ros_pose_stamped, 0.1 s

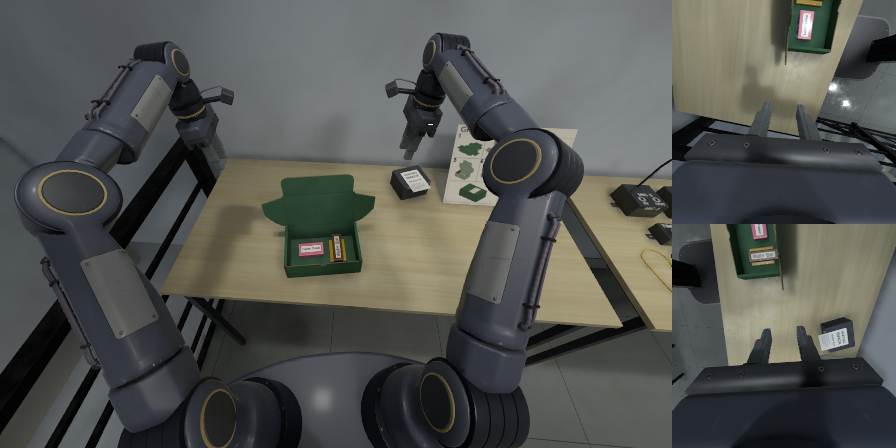R 612 -243 370, -1 14 -99, 100 0 -1, 36. L 611 240 370, -1 -14 -99, -100 0 1, 36. Base. Head -5 52. Camera 49 -6 796, 61 -5 -79, -9 -100 0
right_pose: {position: {x: 0.6119, y: -0.2425, z: 0.3702}, orientation: {x: -0.706, y: -0.704, z: -0.047, w: 0.054}}
right_gripper: {position: 0.0359}
left_pose: {position: {x: 0.6114, y: 0.2402, z: 0.3701}, orientation: {x: 0.705, y: -0.706, z: 0.044, w: 0.053}}
left_gripper: {position: 0.0357}
base: {forward: 0.0000, left: 0.0000, turn_left: 0.000}
head: {pan: -0.086, tilt: 0.907}

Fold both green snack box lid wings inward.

right_pose: {position: {x: 0.6114, y: -0.2423, z: 0.3675}, orientation: {x: -0.706, y: -0.704, z: -0.047, w: 0.054}}
left_pose: {position: {x: 0.6109, y: 0.2404, z: 0.3673}, orientation: {x: 0.705, y: -0.706, z: 0.044, w: 0.053}}
base: {forward: 0.0000, left: -0.0001, turn_left: 0.001}
